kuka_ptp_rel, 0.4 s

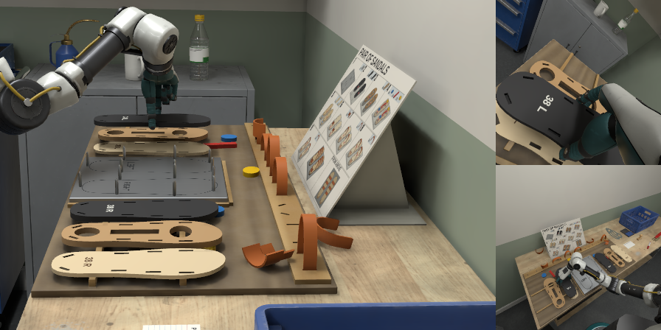R joints 25 23 98 51 -94 -38, 514 -277 94, 1 0 -100, 65 76 0, 77, tips 15 3 126, 23 95 127, 6 96 125, -10 42 56, -22 42 51. Torso joints 444. Base. Camera -588 -1697 525, 67 68 -29, 72 -70 3

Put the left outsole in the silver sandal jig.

PTP_REL {A1 -12.89, A2 22.10, A3 6.21, A4 19.73, A5 12.86, A6 1.75}
GRIP(62.4)
